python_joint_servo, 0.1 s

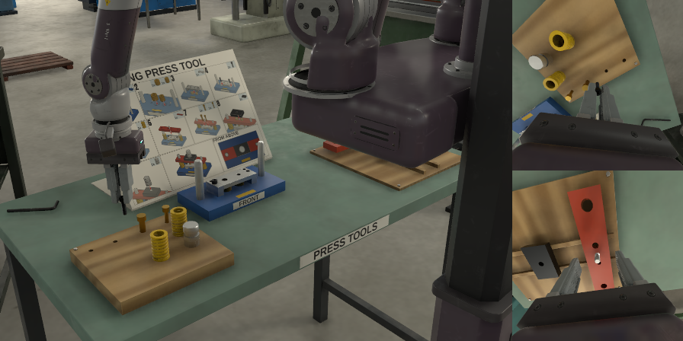R joints 29 64 25 67 1 24 64, 451 -406 43, 0 0 -100, 100 -7 0, 64. L joints 21 46 36 78 1 20 -68, 438 329 94, -1 0 -100, 73 68 -1, 12. Torso joints 885. Base. Camera -466 813 594, 67 -61 -42, -68 -73 -2
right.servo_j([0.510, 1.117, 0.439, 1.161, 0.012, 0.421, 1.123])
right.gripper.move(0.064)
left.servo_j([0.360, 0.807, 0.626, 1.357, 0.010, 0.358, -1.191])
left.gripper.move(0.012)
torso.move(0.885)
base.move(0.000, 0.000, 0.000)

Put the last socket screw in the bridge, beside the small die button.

left.servo_j([0.299, 0.742, 0.651, 1.423, 0.013, 0.331, -0.967])
left.gripper.move(0.000)
